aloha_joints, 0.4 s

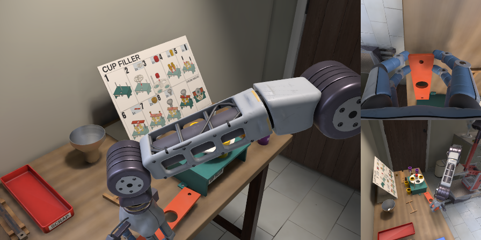R joints -51 65 47 -7 73 45, 779 563 39, 3 -14 -99, 99 14 1, 45, tips 18 -30 146, 18 31 146, -18 32 146, -18 -30 146. Torso joints 374. Base. Camera 424 837 657, 57 -61 -55, -74 -68 -1
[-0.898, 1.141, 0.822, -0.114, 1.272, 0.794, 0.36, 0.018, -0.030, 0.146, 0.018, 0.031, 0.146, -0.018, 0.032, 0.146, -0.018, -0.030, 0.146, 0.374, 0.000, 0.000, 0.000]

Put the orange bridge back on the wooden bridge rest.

[-0.898, 1.147, 0.808, -0.112, 1.288, 0.792, 0.24, 0.018, -0.003, 0.137, 0.019, -0.007, 0.131, -0.017, -0.007, 0.130, -0.017, 0.008, 0.130, 0.374, 0.095, 0.001, 0.000]
